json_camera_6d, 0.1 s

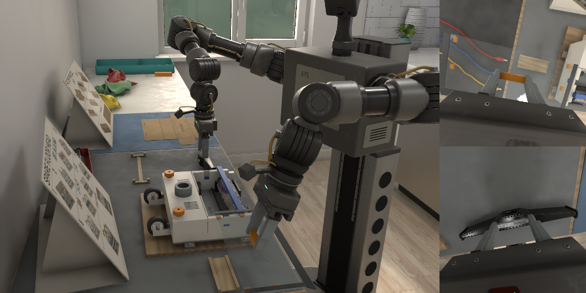R -57 15 1612, -2 93 36, -20 -36 91, 63. L 73 179 916, -36 89 27, -20 -36 91, 49. Base. Camera 616, 2 -93 -36
{"right": {"position": [-0.057, 0.015, 1.612], "rotation": [-0.979, 0.055, -0.196, -0.202, -0.355, 0.913], "gripper": 0.063}, "left": {"position": [0.073, 0.179, 0.916], "rotation": [-0.912, -0.272, -0.308, -0.201, -0.357, 0.912], "gripper": 0.049}, "base": [0.000, 0.000, 0.000]}

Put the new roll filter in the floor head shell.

{"right": {"position": [-0.057, -0.005, 1.605], "rotation": [-0.979, 0.055, -0.195, -0.201, -0.356, 0.912], "gripper": 0.053}, "left": {"position": [0.073, 0.178, 0.915], "rotation": [-0.912, -0.273, -0.308, -0.201, -0.357, 0.912], "gripper": 0.039}, "base": [0.000, 0.000, 0.000]}
